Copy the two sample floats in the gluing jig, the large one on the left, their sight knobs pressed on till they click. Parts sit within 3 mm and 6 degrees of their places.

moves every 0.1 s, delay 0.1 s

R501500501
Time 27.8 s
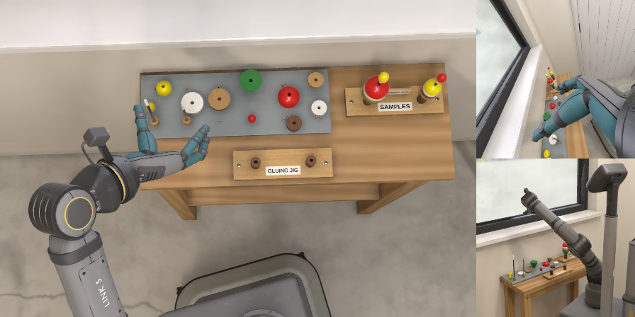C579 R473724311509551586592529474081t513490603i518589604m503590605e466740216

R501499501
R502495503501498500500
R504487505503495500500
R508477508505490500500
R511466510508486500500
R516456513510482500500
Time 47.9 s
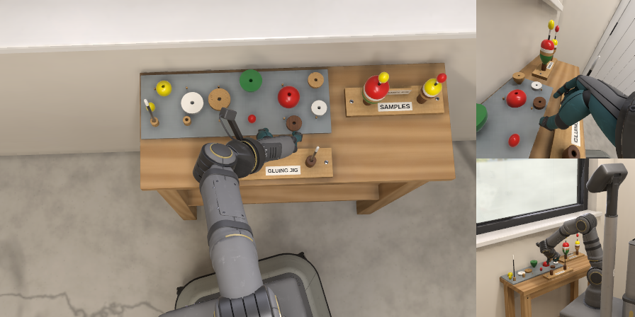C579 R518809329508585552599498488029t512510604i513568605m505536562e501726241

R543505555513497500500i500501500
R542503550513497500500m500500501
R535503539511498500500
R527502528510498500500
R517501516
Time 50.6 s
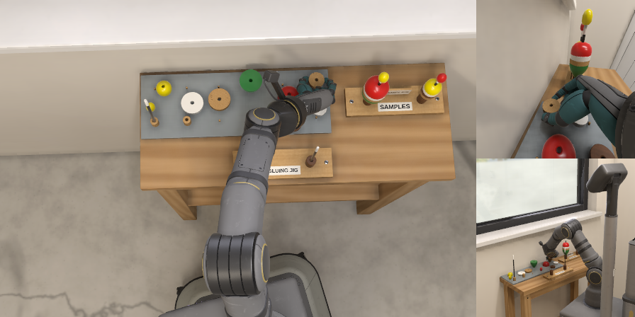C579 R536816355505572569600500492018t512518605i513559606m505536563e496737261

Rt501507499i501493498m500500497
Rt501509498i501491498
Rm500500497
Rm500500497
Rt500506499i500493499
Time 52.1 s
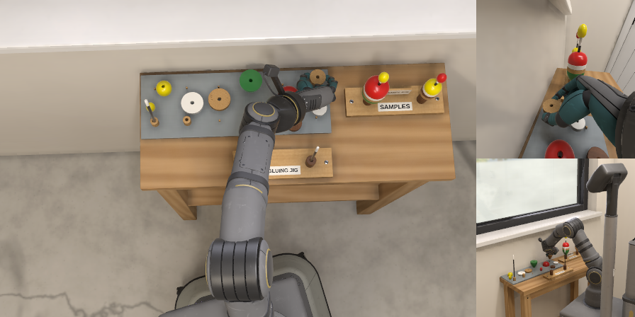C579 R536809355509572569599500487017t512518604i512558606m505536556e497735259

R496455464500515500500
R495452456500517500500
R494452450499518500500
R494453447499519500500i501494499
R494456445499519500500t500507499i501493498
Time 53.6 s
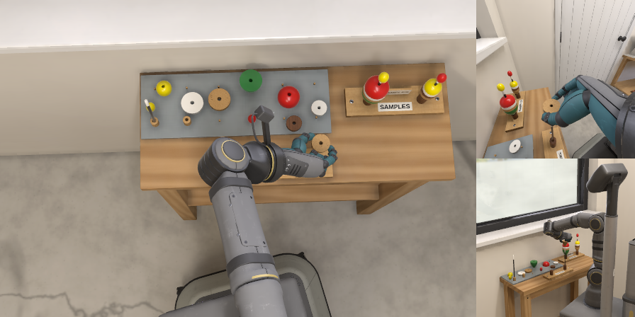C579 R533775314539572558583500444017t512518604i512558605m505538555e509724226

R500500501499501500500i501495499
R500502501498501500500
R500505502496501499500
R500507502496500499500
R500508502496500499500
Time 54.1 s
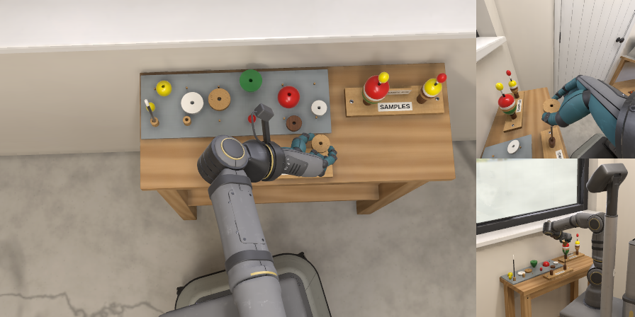C579 R533776314540573556582498443017t512518604i513558605m505537556e509724227

R500508501
R500508501
R500508501
R500508501
hold
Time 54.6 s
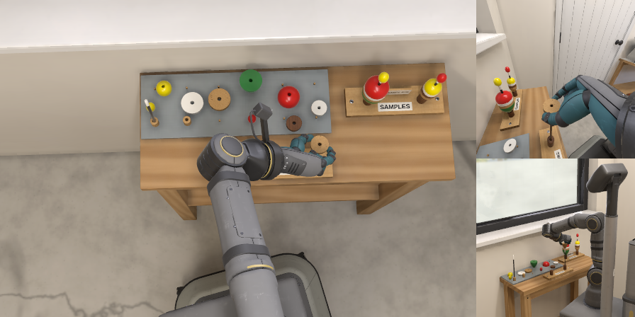C579 R532779314541574554582496443017t512518604i513558605m505537556e508724229

hold
hold
hold
R501508500
R501517500
R501530500
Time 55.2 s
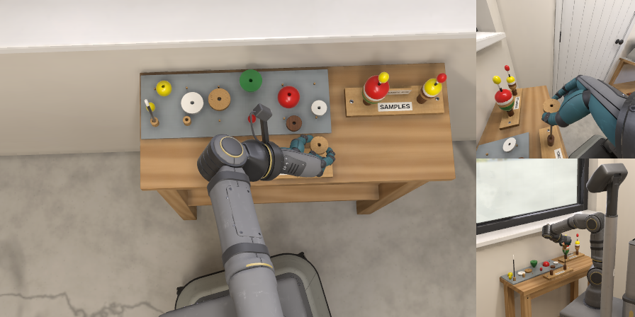C579 R533781314541574554582496443017t512518604i513558605m505537556e507724230

R500540500
R500547500
R500549500
R500545500
R501539500
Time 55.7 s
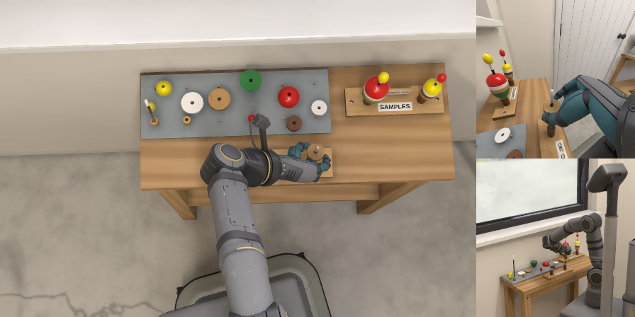C579 R533797314541574554582496443017t512518604i513558605m505537556e504725236

R501529500i501494499m500500501
R501520500t500505499i500495499
R500511500t500502500i500498500m500501500
Rt500499500i500501500m500500499
Rt500498500i500502500
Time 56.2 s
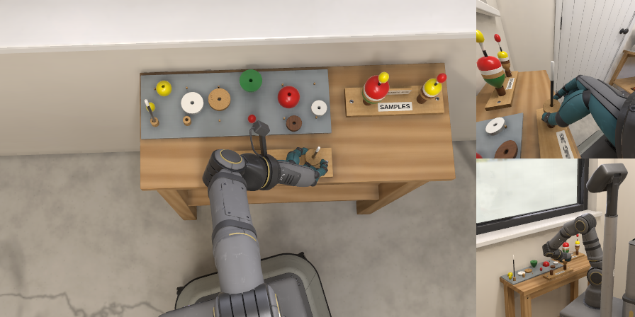C579 R533807314541574554582496443018t512518604i512559605m505537556e501727242

Rt500498500i500502500
Rt500497500i500503500
Rt500495500i500506500m500500501
Rt500495500i500507500m500500504
Rm500500505
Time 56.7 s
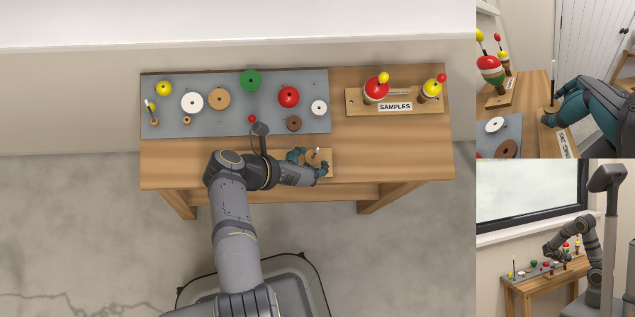C579 R533808314541574554582496443024t512514604i512564605m505537556e500727242

Rm500500505
hold
Rm500500502
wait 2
R495491492499497501500
R490482484498493502500
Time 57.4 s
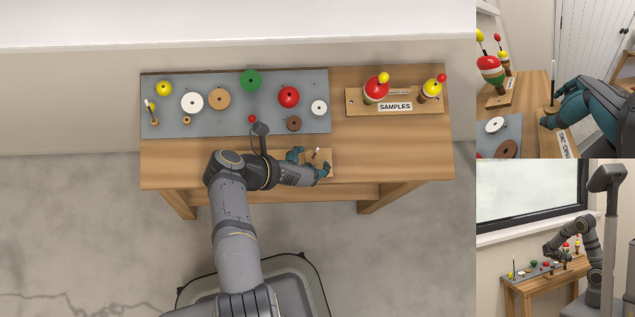C579 R533808314541574554582496443029t512511604i512567605m505536562e500727242

R482477481497489503500
R477479485497485503500
R472486497496482503500
R471493509495480503500
R473501522494478503500
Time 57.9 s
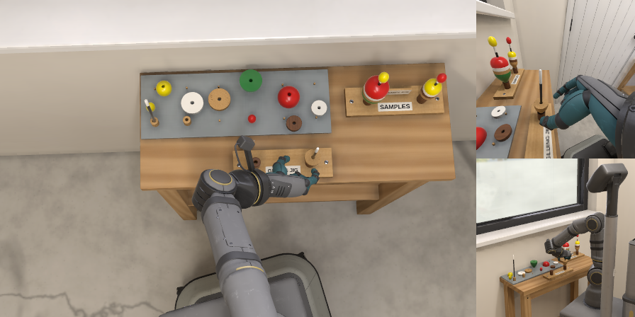C579 R524800309528577557591497459029t512511604i512568605m505536562e507724230

R478508531493476503500
R486515538493476503500
R494519542493476503500
R503522542494476502500
R511523540494477502500
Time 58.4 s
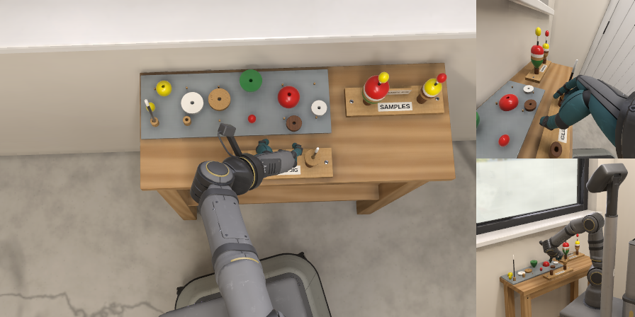C579 R517805321508583555599498489029t512511604i512568605m505536562e505724233

R519523532494479501500
R523522523495482501500
R524518513496486501500
R521513504496490501500
R515507500
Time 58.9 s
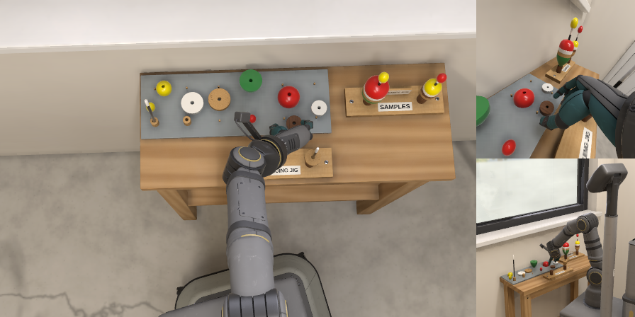C579 R523814332493587548599500515029t512511604i512568605m505536562e503726241

hold
R503501500500499500500
hold
hold
hold
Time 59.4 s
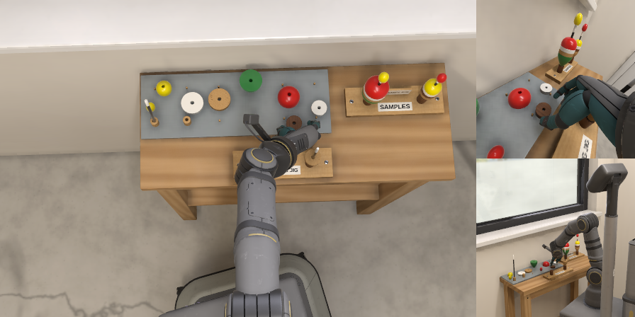C579 R526815331491588546598500518029t512511604i512568605m505536562e504726241

R500505503
R500510505
R499513507499500499500
R499514508
R499511507e490505512
R499508505
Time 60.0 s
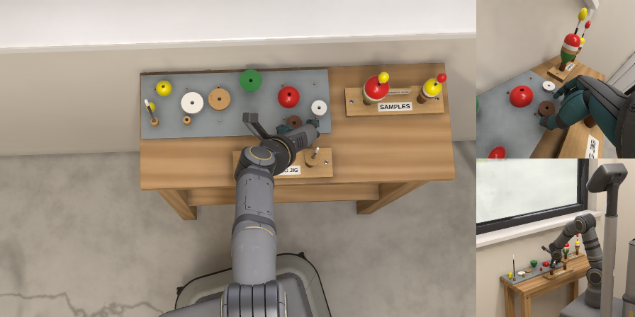C579 R525818333492588546598500518029t512511604i512568605m505536562e502727245

R500505503
hold
hold
Rt500503500i500497500
Rt500505500i500495500
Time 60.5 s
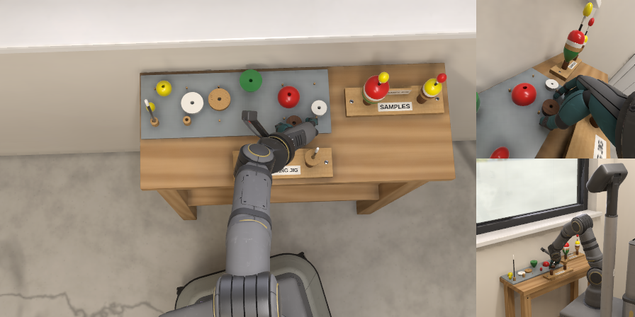C579 R525820334492588546598500518029t512510604i512568605m505536562e500729247

Ri500495500
Rt500505500i500495500
Rt500505500i500495500
Ri500495500
Rt500505500i500495500
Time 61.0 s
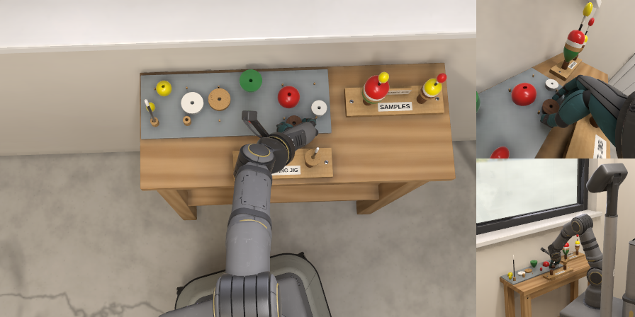C579 R525820334492588546598500518021t513515605i513560605m505536562e500729247

Rt500505500i500494500
Rt499501500i500498500
Rt500504499i501495499
Rt500509498i501491497m500500498
Rt500512498i501489497m500500497
Rt500508498i501493498
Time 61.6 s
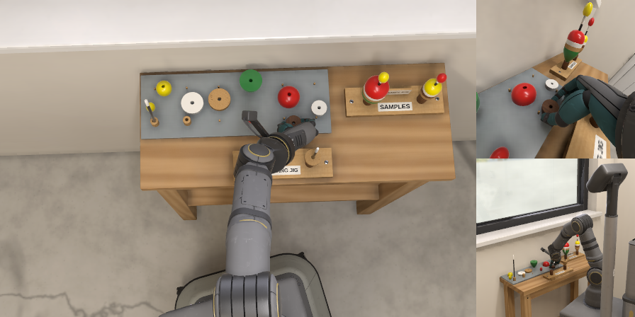C579 R525820334492589546598500518017t513517605i513556605m505536561e500729247

Rt500505499i501497499m500500497
Rm500500497
hold
Rm500500498
hold
hold
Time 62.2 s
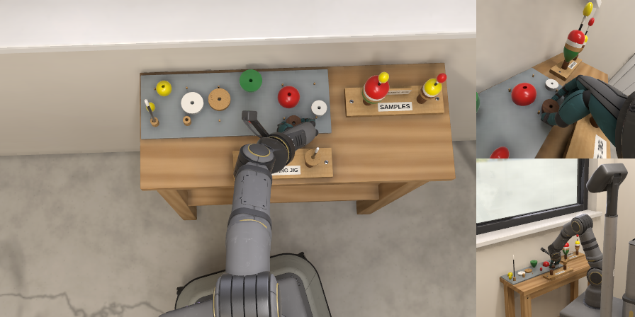C579 R525820334492589546598500518018t513517604i513557605m506537556e500729247

R500487501500502500500
R500473501500506500500
R500457500501510500500
R501447498500513500500
R503441495500515501500
R505438491500516501500t500506499i500494499
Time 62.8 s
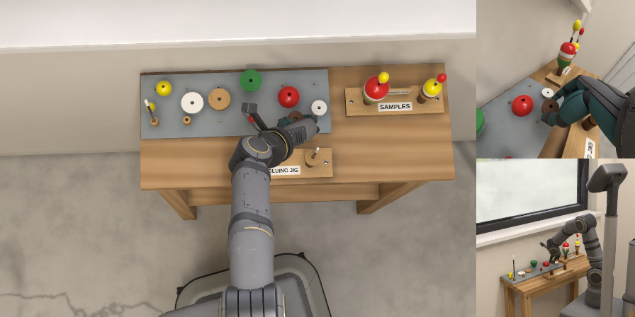C579 R525810334496588547600499510017t513517604i513557605m506537556e502727242

R507440484500518501500t500507499i500493499m500501499
R508444478500518500500t501508499i501492499m500501498
R510452471500519500500t501509498i501491498
R511460467500518500500t501510498i502490497m500500498
R511471465499516500500t500511498
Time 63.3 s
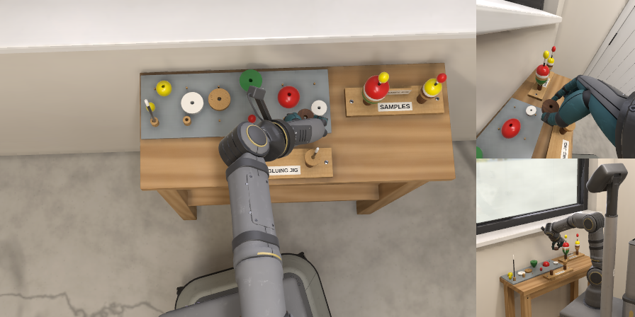C579 R528787328506588547599500487017t513517604i513557605m506537555e507724232

R510481466499514500500
R508491471499511499500
R506498478500508499500
R504501487
Rt501507499i500493499m500501499
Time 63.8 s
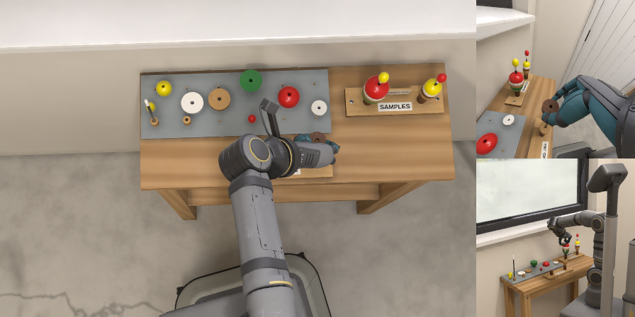C579 R532779315514588545595500469017t513518604i513557605m506537553e511724224

Rt501504500i500496500m500501500
Rm500500501
Rm500499502
Rm500499502
R501502501
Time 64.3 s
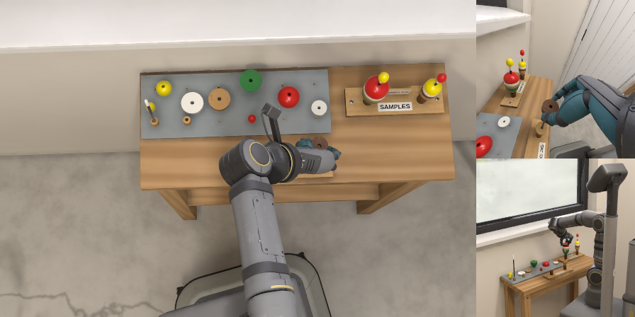C579 R533780313516588545594500467018t513517605i513557606m506537554e512724223

R501504501499501501500
R501507501
R501508501
R501508500
R501508500
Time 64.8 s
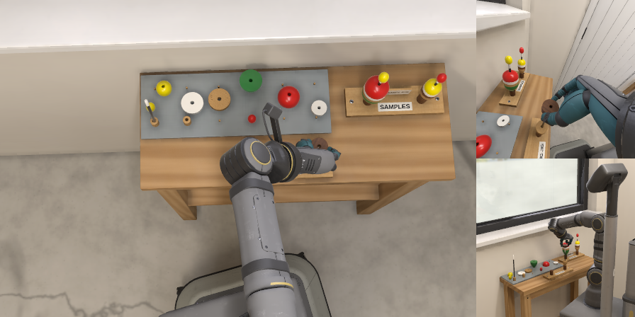C579 R533782313515588544594501466018t513517605i513557606m506537555e511724224

R500508500
R500508500
R500507501
hold
hold
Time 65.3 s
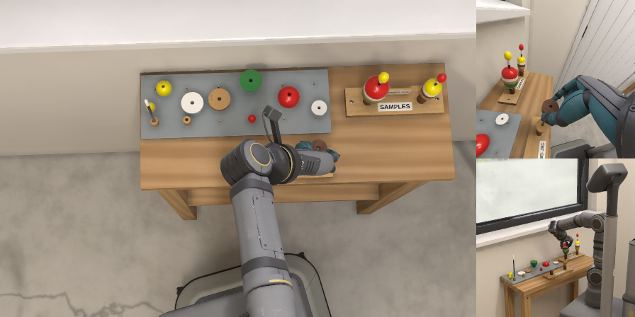C579 R533785313515588544594500466018t513517605i513557606m506537555e511724224

hold
hold
R500508500
R500517500
R500529500
R501537501
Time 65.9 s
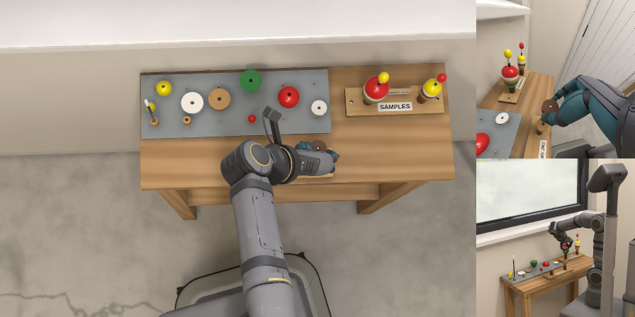C579 R533787313515588544594501467018t513517605i513557606m506537555e511724225

R501540501
R501538501
R500530500m500500501
R500521500i500496499
R500512500t500501500i500499500m500500501
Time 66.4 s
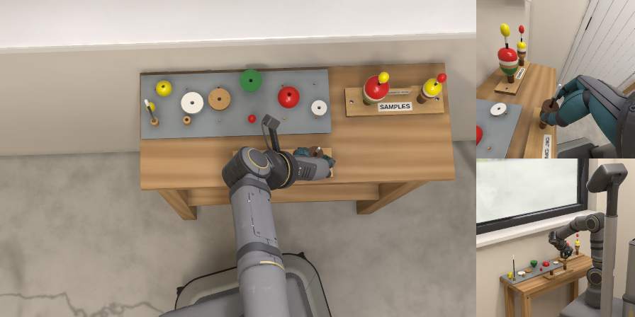C579 R533801313515588544594500466018t513517605i513557606m506537555e508724231

Rt500499500i500501500m500500499
Rt500498500i500501500m500500499
Rt500498500i500502500
Rt500497500i500503500
Rt500495500i500507500m500500501
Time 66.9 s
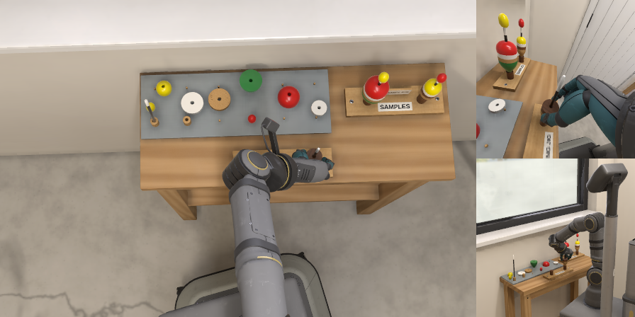C579 R533804313515588544594501466020t513515605i513559606m506537555e507724232

Rt500494500i500509500m500500504
Rt500497500m500500505
Ri500504500m500500505
Rm500500504
hold
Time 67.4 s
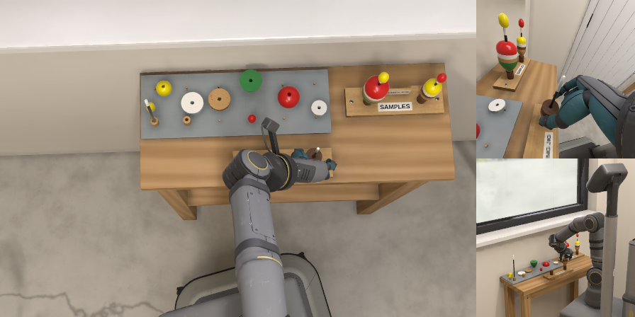C579 R533804313515588544594501466030t513510605i512568606m506537560e507724232

hold
hold
R496490492501501499500
R490481484502501499500
R479476482504502498500
R471478487505502498500
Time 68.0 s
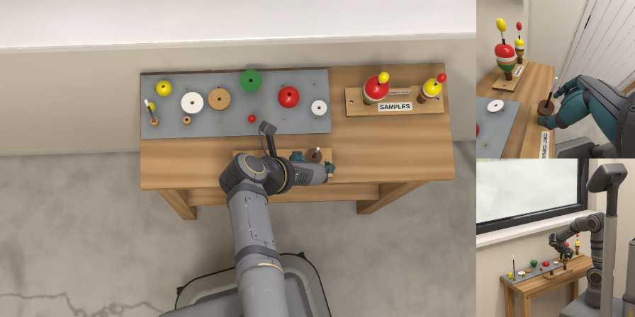C579 R531801311516588545594500466030t513510605i512569606m506537562e508724229

R464486500505502498500
R464494513506502498500
R471503527506502497500
R481511538506501497500
R497517548507500497500
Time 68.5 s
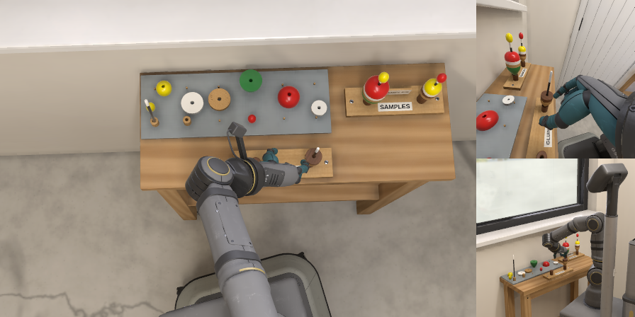C579 R519797313520583551593500463030t513510605i512569606m506537562e507724229

R511522554507499498500
R525526554507498498500
R535529551507497498500i500499500
R540531541507497497500
R541531531507497497500
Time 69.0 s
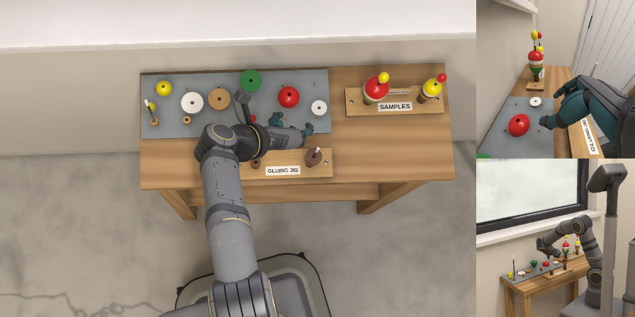C579 R525806333522578559593500464030t513510605i513568606m506537562e499728246

R535527517506498498500
R527522507505498499500
R517514500
hold
R504502499
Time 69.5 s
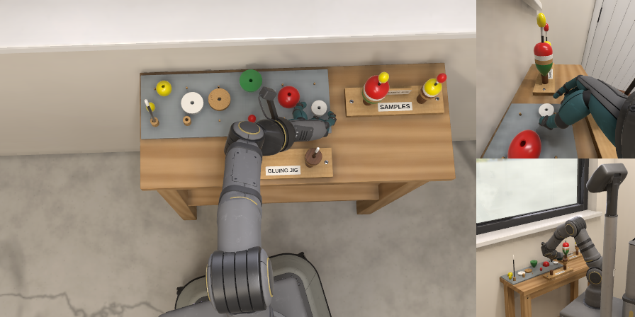C579 R536815339523573564594500467029t513510605i513568606m506537562e497733255

hold
hold
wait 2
R501504503500500499500e494504504
R502509506
R503513508
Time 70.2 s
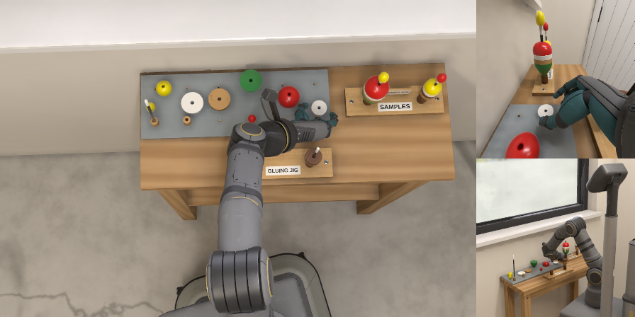C579 R537816339523573565594500467029t513510605i513568606m506537562e497733256

R503514508
R503511506
R502508504
hold
hold
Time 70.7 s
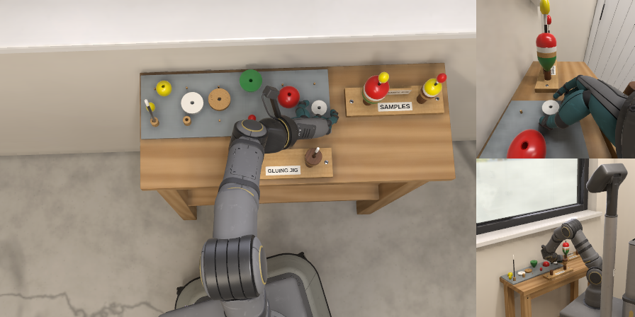C579 R538820342523573565594499467029t513510605i513568606m506537562e495736260

R500501501
Rt500503500i500498500
Rt500505500i500495500
Ri500494500
Rt499505500i500493500
Rt499505499i500492499
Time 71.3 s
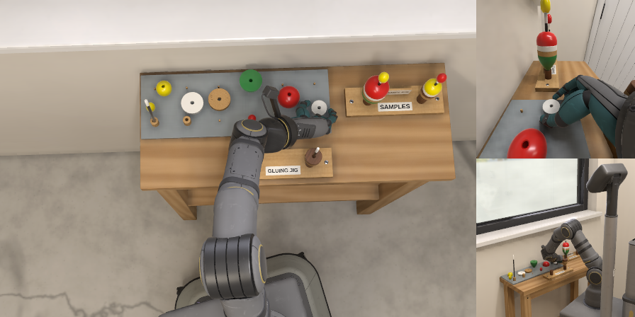C579 R538821342523573565594499467023t514514605i513563606m506537562e495737260

Ri500492499
Rt499505500i500498500
Rt500501500i501498500
Rt500506499i501494499m500500499
Rt500509498i501489497m500500497
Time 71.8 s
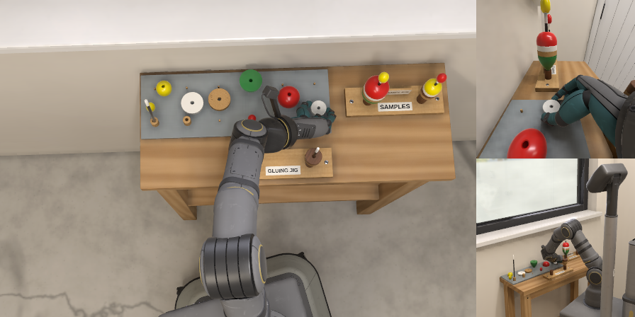C579 R538821342523573565594499467018t513517605i513559606m506537562e495737260

Rt500511498i501488497
Rt500512498i501488497m500500497
Rt500508498i501492498m500500497
Rt500506499i501495499
Rm500500497
hold
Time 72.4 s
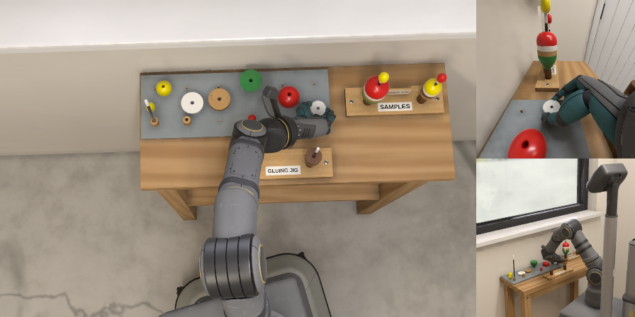C579 R538821342523573565594499467017t513518604i513557605m506537557e495737260

Rm500500499
R500493500
R500480501500501500500
R500465499500503500500
R500452497500504501500
R500444492500505500500
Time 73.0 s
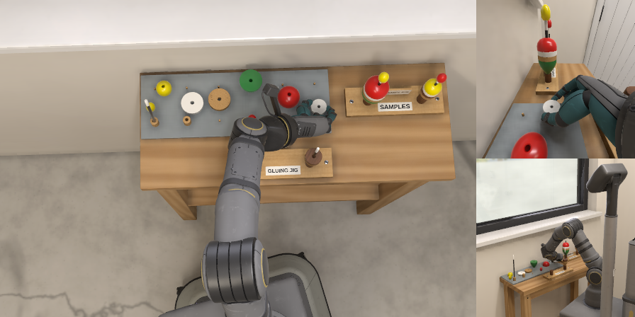C579 R538816342524573564594499466017t513517604i513557605m506537556e496735258

R499439485500506500500
R497439477500506500500t500507499i500494499
R495442470500506500500t501508499i501492499
R494449463500506500500t501509499i501491498m500501499
R493457458500506500500t501510498i502490497m500501498
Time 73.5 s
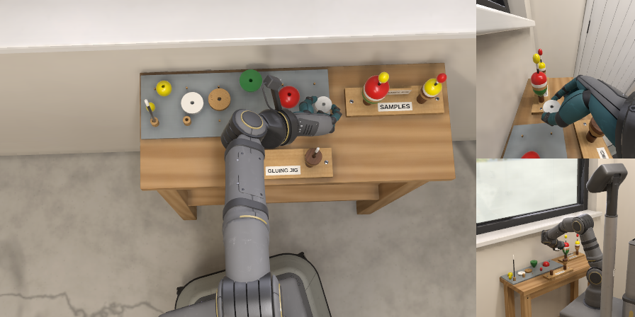C579 R537793336528573563591500459017t513518604i513557606m506537556e502728245

R492466455500506500500t500511498i501489497
R492476455500506500500i501489497m500500498
R493486461
R494495470499504500500
R497500480
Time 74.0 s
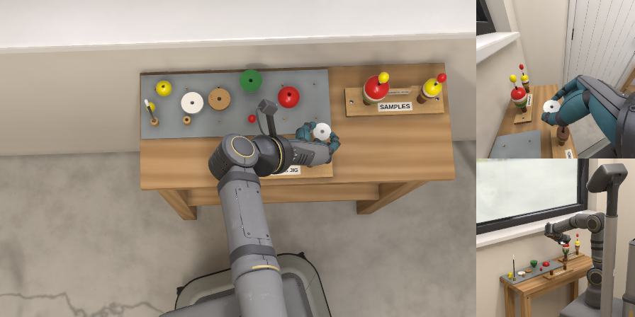C579 R534780319532572561588500453017t513518605i512556605m506538553e509724228

Rt501510498i502491498
Rt501506499i501494499
R500500499t501505499i501495499m500500501
Rm500500502
Rm500500503
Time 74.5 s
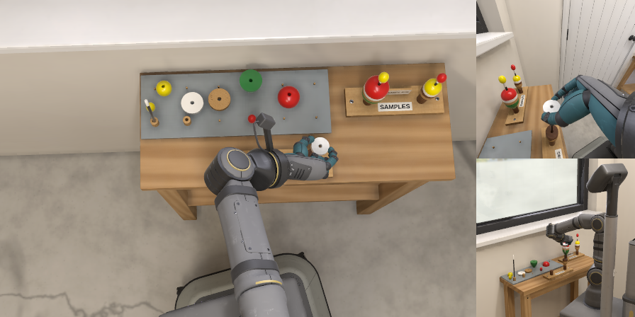C579 R533780313534573560587500451017t513518605i513557606m506538553e510724224

hold
R500503501
R500505501
R500507501
R500508501
R500508501
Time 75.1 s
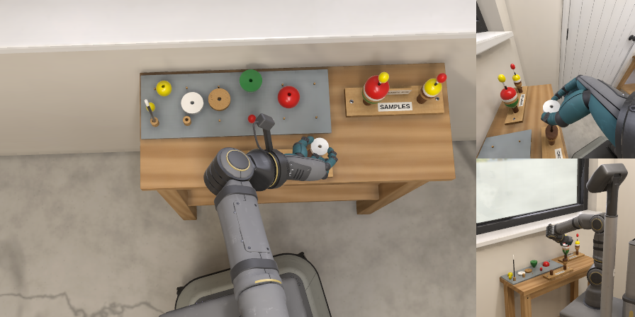C579 R533781313534573560587500451017t513517604i513557605m506538556e510724225

R500509501
R500508501
R500508501
hold
R500503500
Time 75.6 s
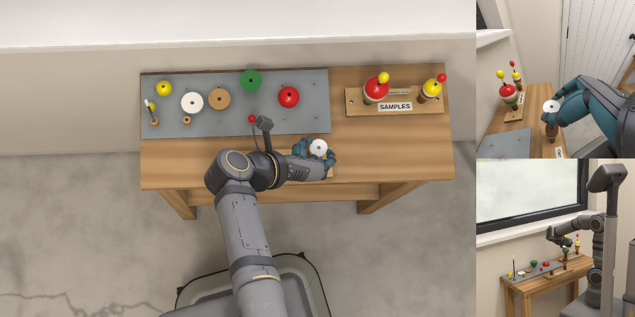C579 R533784314534573560587500451017t513517604i513557605m506538556e510724226

hold
hold
hold
hold
R500507501
R500515501
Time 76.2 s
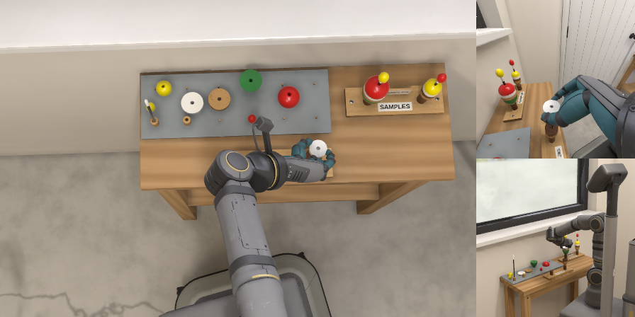C579 R533785313534573560587500451017t513517604i513557605m506538556e509724226

R500525501
R500532501
R501534501
R500533501
R500526501
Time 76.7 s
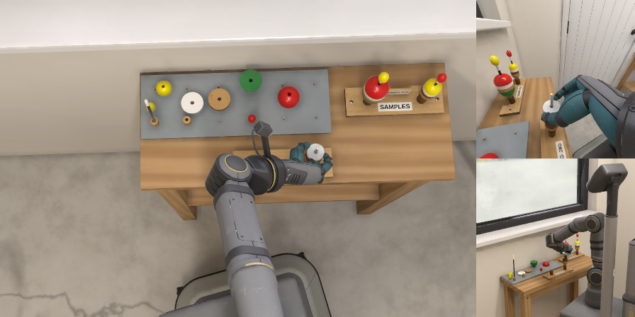C579 R533795314534573560587500451017t513517604i513557605m506538556e507724230

R500518500t500504499i500496499
R500510500t500501500i500499500
Rt500499500i500501500
Rt500499500i500501500
Rt500498500i500502500
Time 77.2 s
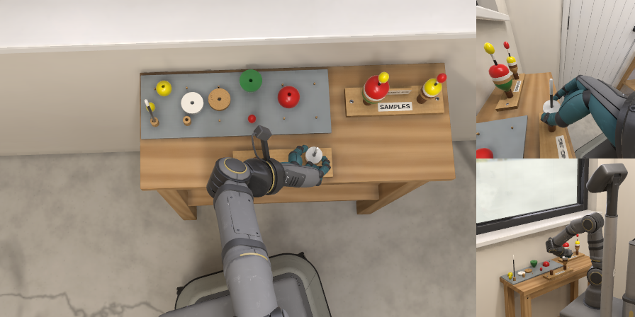C579 R533801314534573560587500451019t513516604i513558606m506538556e505725234

Rt500497500i500502500
R501500501t500494500i500507500m500500501
Rt500494500i500509500m500499504
Rt500497500
Rm500500504
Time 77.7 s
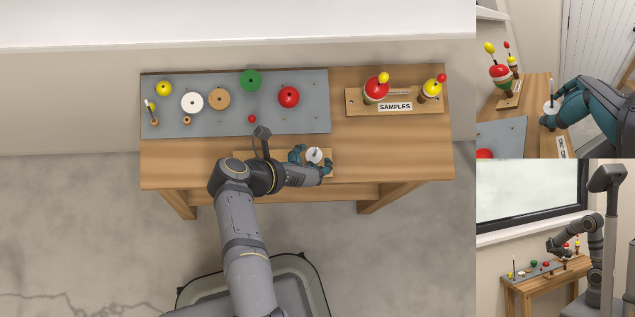C579 R533801314534573560587500451028t513511604i513566606m506537558e505725234

Rm499500503
hold
R499499499
R497497494m500500501
R493495488
R490492482
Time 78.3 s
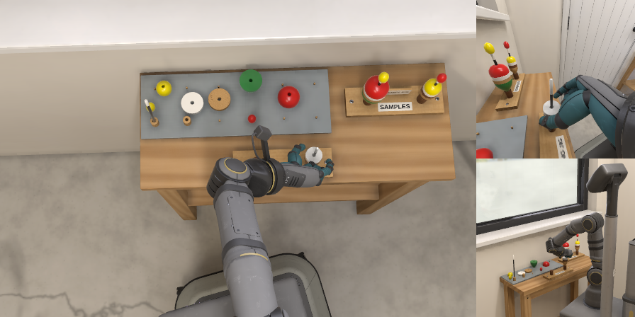C579 R533801313534573560587500451029t513511604i513568606m505537562e505725234

R489492480
R491493485
R495496491
hold
R500500500500500500500
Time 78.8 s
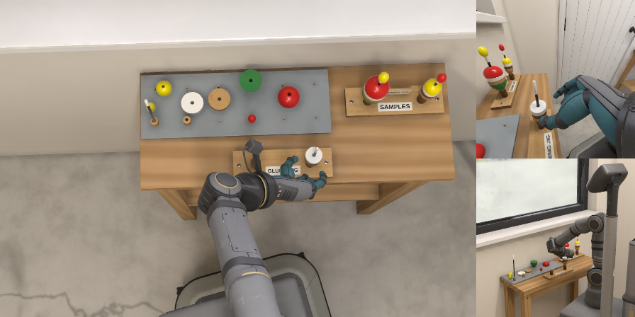C579 R529798307534573560587500451029t513511604i513568606m505537562e508724227

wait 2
Rt500499500i500501500m500500501
Rt499495501i501506501m500501510
Rt499488501i503513501m499508527
Rt500482499i505518499m498532540
Rt500484498i504514498m499550533
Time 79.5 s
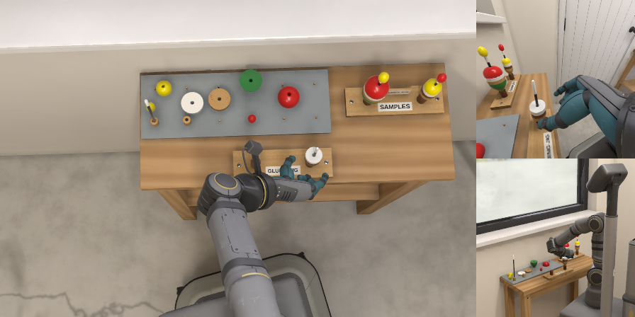C579 R529798307534573560587500451043t512503606i514578607m504539580e508724227

Ri503508498m499546517
Rm500524503
Rm500511499
hold
hold
